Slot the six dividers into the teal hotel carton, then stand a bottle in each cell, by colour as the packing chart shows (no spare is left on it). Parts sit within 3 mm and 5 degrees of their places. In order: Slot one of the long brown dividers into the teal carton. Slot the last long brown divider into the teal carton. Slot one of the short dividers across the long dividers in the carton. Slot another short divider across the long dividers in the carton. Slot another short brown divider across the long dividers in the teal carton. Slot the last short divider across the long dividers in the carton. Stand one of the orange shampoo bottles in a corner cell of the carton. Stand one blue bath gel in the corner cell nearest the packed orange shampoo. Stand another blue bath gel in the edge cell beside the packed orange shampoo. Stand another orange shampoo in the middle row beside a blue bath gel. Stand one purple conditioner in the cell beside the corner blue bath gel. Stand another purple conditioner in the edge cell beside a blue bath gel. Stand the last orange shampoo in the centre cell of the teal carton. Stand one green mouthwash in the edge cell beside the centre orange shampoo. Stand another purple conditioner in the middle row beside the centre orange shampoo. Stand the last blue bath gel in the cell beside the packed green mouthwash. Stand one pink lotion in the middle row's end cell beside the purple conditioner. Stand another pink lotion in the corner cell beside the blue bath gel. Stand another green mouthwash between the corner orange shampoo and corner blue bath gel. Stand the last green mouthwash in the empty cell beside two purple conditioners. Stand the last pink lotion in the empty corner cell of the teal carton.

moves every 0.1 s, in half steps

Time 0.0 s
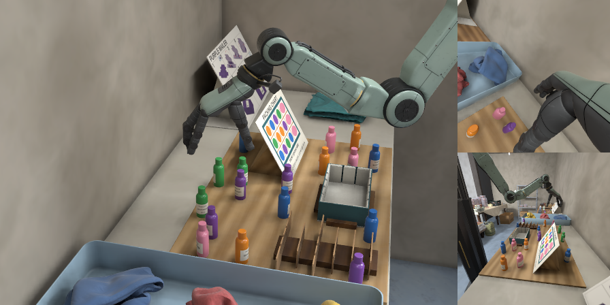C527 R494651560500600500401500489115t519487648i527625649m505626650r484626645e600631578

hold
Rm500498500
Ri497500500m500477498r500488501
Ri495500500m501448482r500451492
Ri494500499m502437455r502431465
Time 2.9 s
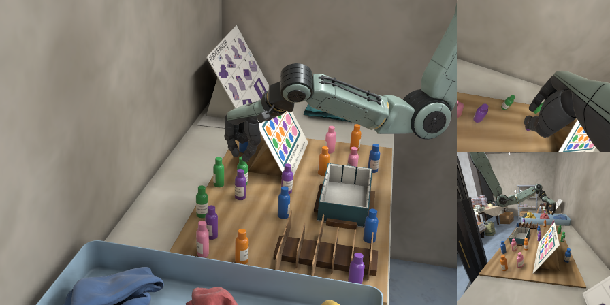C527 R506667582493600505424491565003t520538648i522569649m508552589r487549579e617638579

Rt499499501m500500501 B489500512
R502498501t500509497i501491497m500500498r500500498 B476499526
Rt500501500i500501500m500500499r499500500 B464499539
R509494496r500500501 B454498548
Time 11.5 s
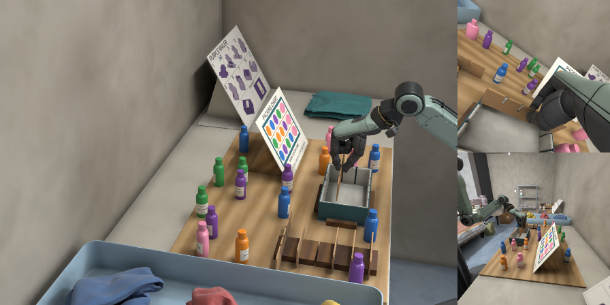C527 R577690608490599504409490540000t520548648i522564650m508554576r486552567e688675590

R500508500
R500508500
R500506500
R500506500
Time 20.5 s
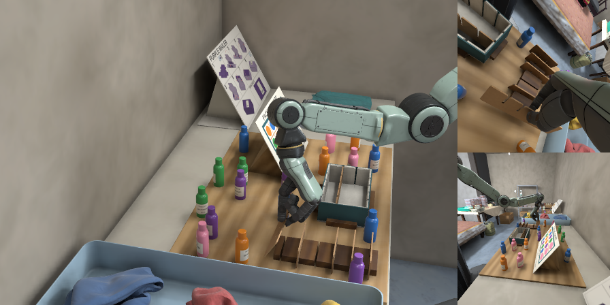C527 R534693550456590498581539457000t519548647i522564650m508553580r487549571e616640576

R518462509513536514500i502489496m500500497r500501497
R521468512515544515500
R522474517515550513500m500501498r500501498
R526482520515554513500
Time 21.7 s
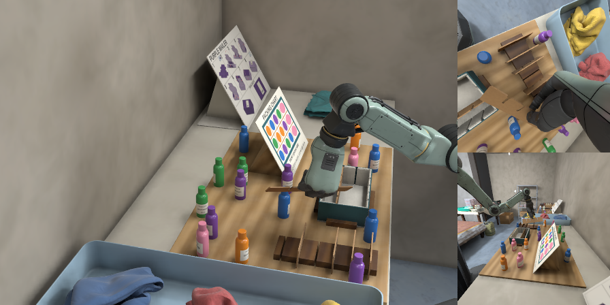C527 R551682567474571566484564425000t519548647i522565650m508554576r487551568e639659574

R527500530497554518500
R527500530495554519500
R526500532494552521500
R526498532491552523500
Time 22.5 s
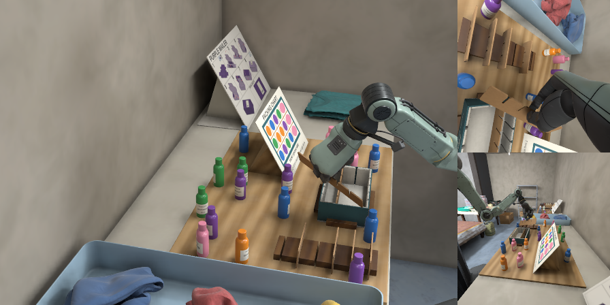C527 R564682582504578562417537459000t519548647i522565650m508554576r487551568e656668581

R529498535482548526500
R529498535480546526500
R531498538480544526500
R533498538478546527500
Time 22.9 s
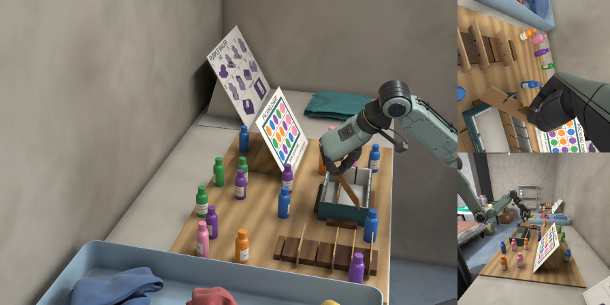C527 R571682589507588547402514488000t519548647i522565650m508554576r487551568e666672585

R533500538476546526500t502508498i502488496r500501500
R533500538476544526500
R535502539474542526500
R538504542475538522500
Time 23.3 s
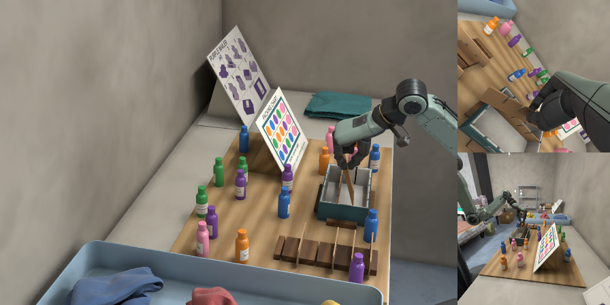C527 R578682597501596527402495521000t520547648i523564650m508554576r487551567e680675589

R539508544481532517500
R533512537487520511500
R524514526494510507500
R511512513
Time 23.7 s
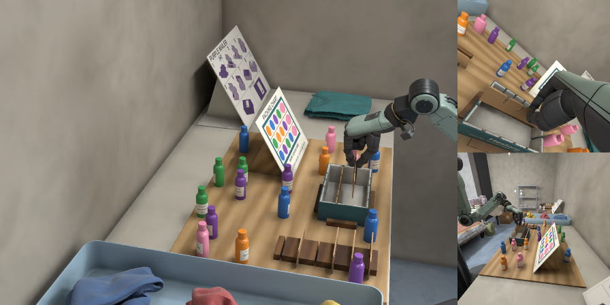C527 R585684604495599516408489537000t520547648i523564650m508554576r487552567e691675590

R503506503
hold
hold
hold
R500502500
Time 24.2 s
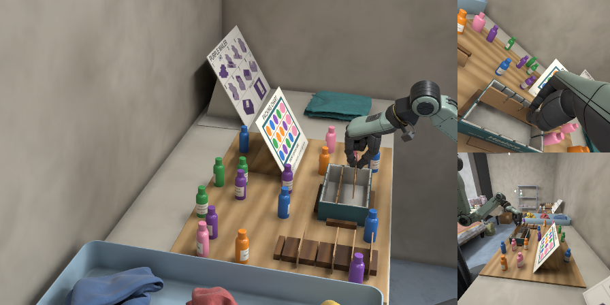C527 R586685605495598517408489538000t520547648i523564650m508554576r487552567e692675590

R500506500500502500500
R500510500500504500500
R501510498
R502510499500502500500
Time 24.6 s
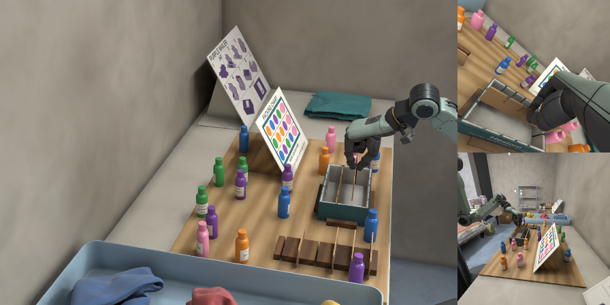C527 R586687605495598517409489540000t520547648i523564650m508554576r487552567e693675590

R502510501500502500500
R500508500
R500506500
R500506500
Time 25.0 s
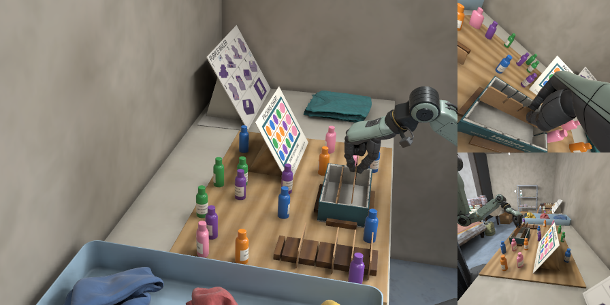C527 R586689605495598517409489541000t520547648i523564650m508554576r487552567e694675590

R500508500t503509497
R500508500
R500508500
R500510500
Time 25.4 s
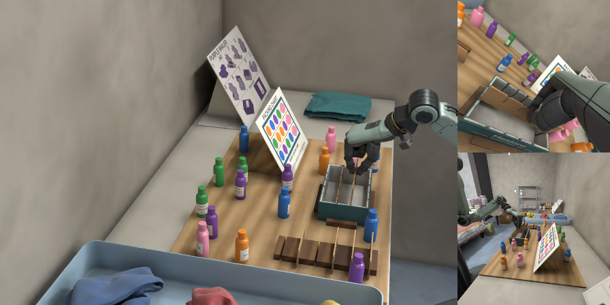C527 R586691605495598517409489541000t520548648i523564650m508554576r487552567e695675590

R500510500
R500510500
R500508500
R501506498
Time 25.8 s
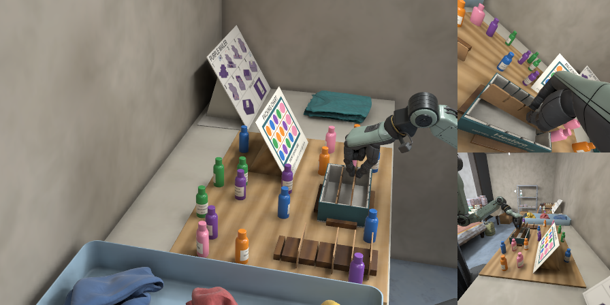C527 R586693605495598517409489541000t520548648i523564650m508554576r487552567e696675590

hold
hold
R498490499
R500478500
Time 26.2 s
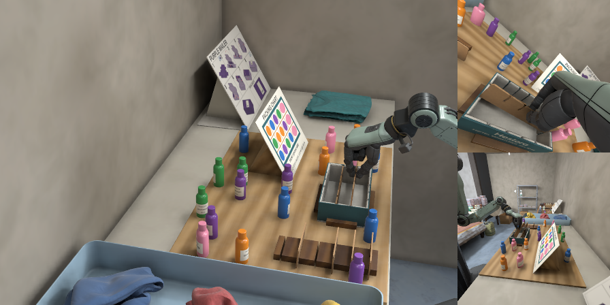C527 R586692605495598517409489541000t520548648i523564650m508554576r487552567e696675590

R500472500
R500474500
R500474500
R500474500
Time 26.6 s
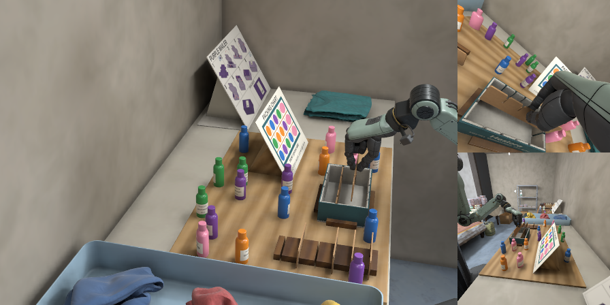C527 R586687605495598517409488541000t520548648i523564650m508554576r487552567e693675590

R500484500
hold
hold
hold
R500504500
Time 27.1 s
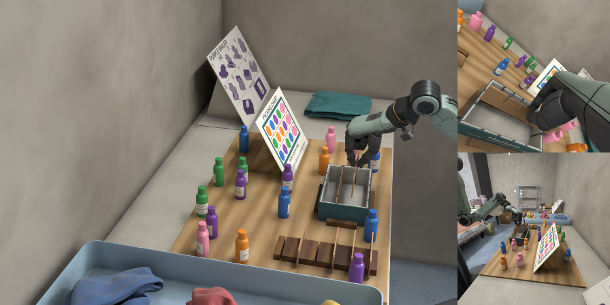C527 R586685605495598517409489541000t520548648i523564650m508554576r487552567e692675590

R500508500
R500510500
R500510500
R500508500500498500500
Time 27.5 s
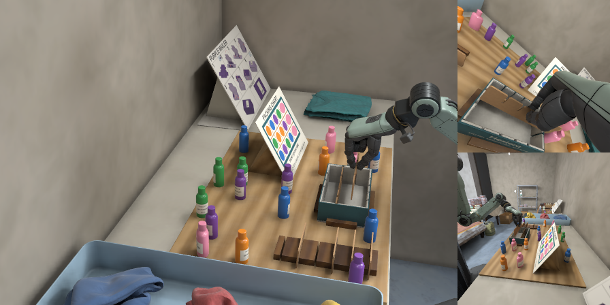C527 R586687605495598517409489541000t520548648i523564650m508554576r487552567e693675590

R501508498
R501508498
R500508500
R500508500
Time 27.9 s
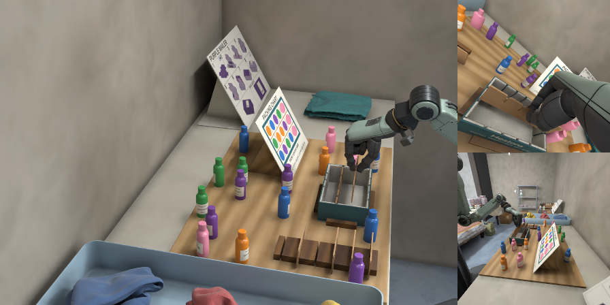C527 R586688605495598517409489540000t520548648i523564650m508554576r487552567e694675590

R500508500
R500506500
R500506500
R500508500
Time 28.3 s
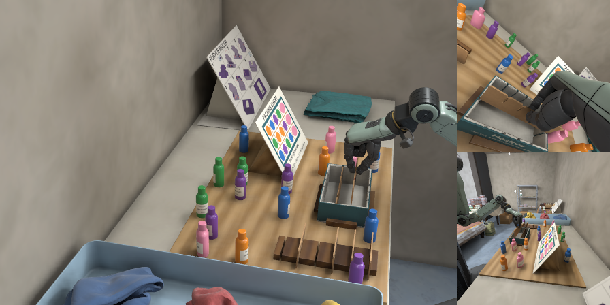C527 R586690605495598517409489540000t520548648i523564650m508554576r487552567e695675590

R500510500
R500510500
R500510500
R500508500
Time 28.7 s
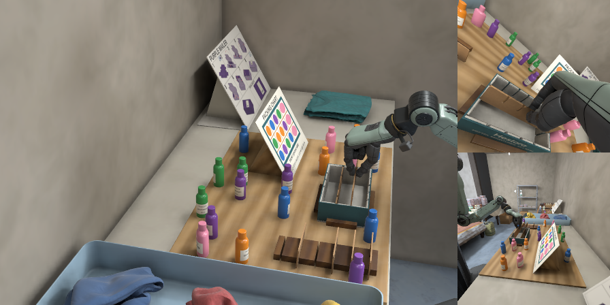C527 R586692605495598517409489540000t520548648i523564650m508554576r487552567e696675590

R500508500
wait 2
R500500500
hold
R500502500
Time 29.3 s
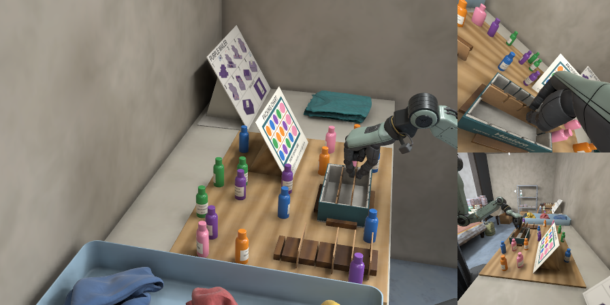C527 R586693605495598517409489540000t520548648i523564650m508554576r487552567e696675590

R500518500
R500536500
R500540500
R500536500
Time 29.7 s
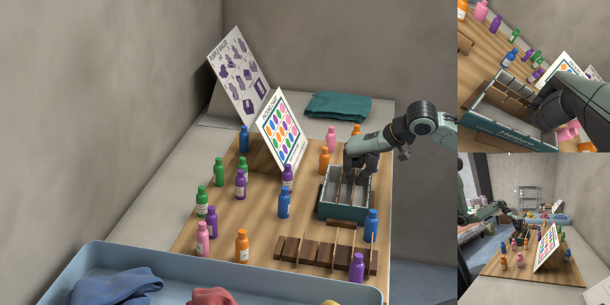C527 R586699605495598517409489540000t520548648i523564650m508554576r487552567e699675590

R500528500
R502518501t502506498i501491496
R500510500t500502500i500497499
R500508500t501500500i500501500
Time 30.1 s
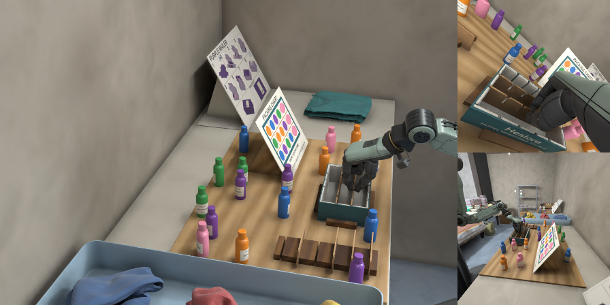C527 R586704605495598517409489540000t520547648i522564650m508554576r487552567e701675590

Rt500499500
Ri500501500
Rt500499500
Rt501497500i500503500
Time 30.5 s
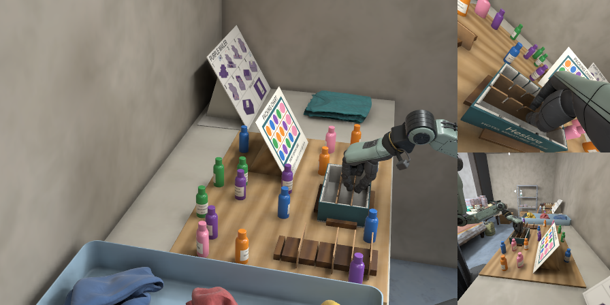C527 R586705605495598517409489540000t520545648i522566650m508554576r487552567e701675590

Rt500494500i499507500m500499503r500499503
Rt500494500m500498505r500499506
Rm500499509r500499506
R500498500t500499501m500501506r500499507
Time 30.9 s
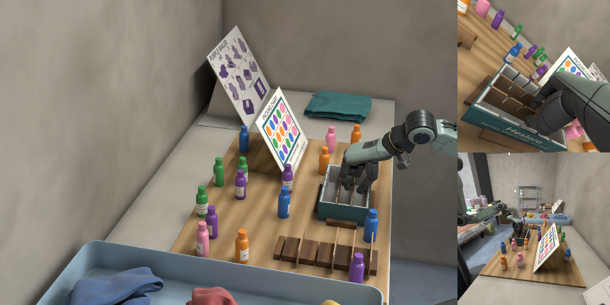C527 R586705605495598517409489540004t520539648i521573650m508552583r487550574e701675590

R500490500m500500503r500499506e500492500
R500474500m500500503r500499504e500474500
R500458500r500499502e500460500
R500452500m500500503e498456499
